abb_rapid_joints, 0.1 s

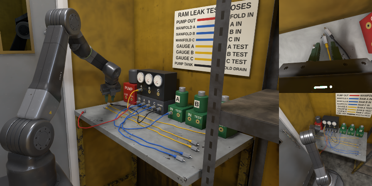R joints -34 37 76 28 43 -65, 562 359 51, 18 51 -84, 98 -16 11, 28. Torso joints 325. Base. Camera -31 -711 376, 59 77 -23, 79 -61 0
MoveAbsJ [-34.3,37.3,76.2,28.0,42.7,-64.7], vmax, fine, tool0;
g_MoveTo 27.8;
Set_torso [325.2];
Set_base [0.0,0.0,0.0];

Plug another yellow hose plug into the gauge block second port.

MoveAbsJ [-34.4,37.9,75.8,28.2,42.8,-65.3], vmax, fine, tool0;
Set_base [0.1,0.0,0.0];
